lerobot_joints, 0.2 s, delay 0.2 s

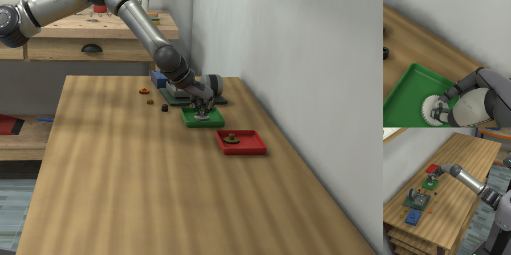R joints 146 55 -89 79 95 -43 -68, 126 -722 26, 29 5 -96, 16 -99 0, 2, tips 12 29 105, 13 50 106, 6 37 55, -8 34 50. Torso joints 714. Base. Camera -1416 -1042 549, 92 21 -34, 24 -97 4
{"j1.pos": 146.1, "j2.pos": 55.3, "j3.pos": -88.7, "j4.pos": 79.0, "j5.pos": 95.3, "j6.pos": -43.1, "j7.pos": -67.8, "grip.pos": 3, "thumb_x.pos": 12.3, "thumb_y.pos": 28.6, "thumb_z.pos": 105.0, "index_x.pos": 13.1, "index_y.pos": 49.5, "index_z.pos": 105.7, "middle_x.pos": 5.7, "middle_y.pos": 37.1, "middle_z.pos": 54.7, "ring_x.pos": -8.4, "ring_y.pos": 33.7, "ring_z.pos": 49.7, "t1.pos": 714.0, "forward.pos": 0.0, "left.pos": 0.0, "turn_left.pos": 0.0}

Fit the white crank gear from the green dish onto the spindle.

{"j1.pos": 146.3, "j2.pos": 52.0, "j3.pos": -91.8, "j4.pos": 79.8, "j5.pos": 92.9, "j6.pos": -45.8, "j7.pos": -63.8, "grip.pos": 0, "thumb_x.pos": 13.5, "thumb_y.pos": 38.6, "thumb_z.pos": 101.7, "index_x.pos": 14.2, "index_y.pos": 40.1, "index_z.pos": 102.7, "middle_x.pos": 5.7, "middle_y.pos": 38.1, "middle_z.pos": 53.2, "ring_x.pos": -8.4, "ring_y.pos": 34.7, "ring_z.pos": 47.9, "t1.pos": 714.0, "forward.pos": 0.1, "left.pos": 0.0, "turn_left.pos": 0.0}
